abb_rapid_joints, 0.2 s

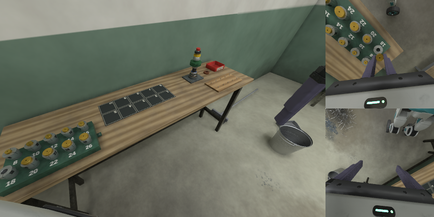R joints 131 59 -107 106 -65 102 -133, 399 -298 325, 0 0 -100, 0 100 0, 128. L joints 95 122 -93 101 88 -91 78, 176 640 137, 0 0 -100, -99 -15 0, 28. Torso joints 376. Base. Camera 149 17 549, 70 15 -70, 21 -98 0
T_ROB_R: MoveAbsJ [131.2,58.9,-107.3,105.9,-65.0,102.1,-133.5], vmax, fine, tool0;
T_ROB_R: g_MoveTo 128.0;
T_ROB_L: MoveAbsJ [94.5,122.0,-92.8,101.0,87.9,-91.5,77.9], vmax, fine, tool0;
T_ROB_L: g_MoveTo 28.0;
Set_torso [375.9];
Set_base [0.0,0.0,0.0];

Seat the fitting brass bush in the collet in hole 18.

T_ROB_R: MoveAbsJ [131.2,59.0,-107.3,105.7,-65.0,102.1,-133.8], vmax, fine, tool0;
T_ROB_L: MoveAbsJ [94.4,121.4,-92.7,101.0,87.9,-91.7,78.4], vmax, fine, tool0;
T_ROB_L: g_MoveTo 0.0;
Set_base [-7.6,-0.2,1.0];
